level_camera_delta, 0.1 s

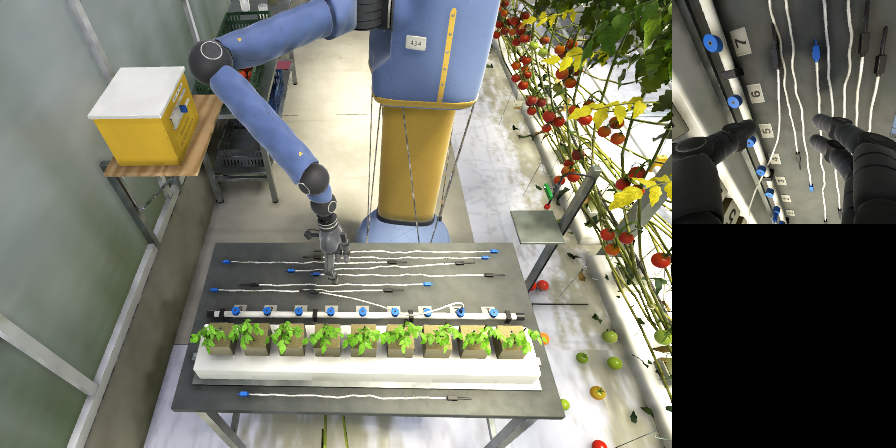R -37 1148 775, 13 97 -20, 27 16 95, 72, tips 0 -48 177, 15 47 178, -15 47 178. Base. Camera 2056, -3 77 64, 100 4 0

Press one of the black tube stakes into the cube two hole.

R459506506513491510501t500500500i500500500m500500500 B500500500
